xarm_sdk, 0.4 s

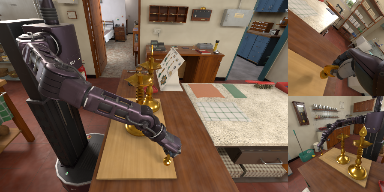R 657 -337 938, 3 0 -100, 100 1 3, 3, tips 13 30 104, 19 47 105, 5 46 105, -9 35 47, -18 35 43. Base. Camera 591 -657 1395, -10 83 -55, 99 15 3
arm.set_servo_cartesian([657.3, -336.8, 938.2, 178.1, 0.1, 90.8])
arm.set_gripper_position(35)
arm.move_thumb(12.9, 30.3, 104.2)
arm.move_index(19.0, 46.8, 105.3)
arm.move_middle(4.7, 45.6, 105.0)
arm.move_ring(-8.7, 35.4, 47.1)
arm.move_little(-18.3, 34.8, 42.6)
base.move(0.0, 0.0, 0.0)

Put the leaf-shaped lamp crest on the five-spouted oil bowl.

arm.set_servo_cartesian([654.0, -331.9, 1006.4, 178.1, 0.2, 90.8])
arm.set_gripper_position(0)
arm.move_thumb(13.1, 44.3, 99.2)
arm.move_index(17.9, 40.5, 102.1)
arm.move_middle(4.3, 38.7, 102.0)
arm.move_ring(-9.0, 35.1, 47.4)
arm.move_little(-17.9, 34.8, 42.5)
base.move(0.1, 0.0, 0.0)
